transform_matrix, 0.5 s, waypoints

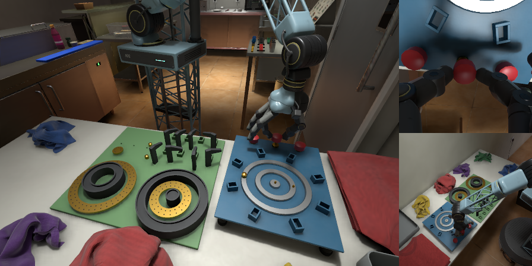R 277 716 108, 0 -4 -100, 32 -95 3, 30, tips 0 -29 176, 30 94 176, 0 25 178, -30 95 176. Camera 889 744 533, -70 -39 -60, -47 88 -3
matrix: 0.948 0.318 0.001 0.277 0.317 -0.948 -0.036 0.716 -0.011 0.035 -0.999 0.108; gripper: 0.030; thumb: 0.000 -0.029 0.176; index: 0.030 0.094 0.176; middle: 0.000 0.025 0.178; ring: -0.030 0.095 0.176

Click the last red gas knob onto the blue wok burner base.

matrix: 0.948 0.318 0.000 0.277 0.318 -0.948 -0.030 0.718 -0.009 0.029 -1.000 0.106; gripper: 0.016; thumb: 0.000 -0.021 0.174; index: 0.030 0.095 0.177; middle: 0.000 0.012 0.175
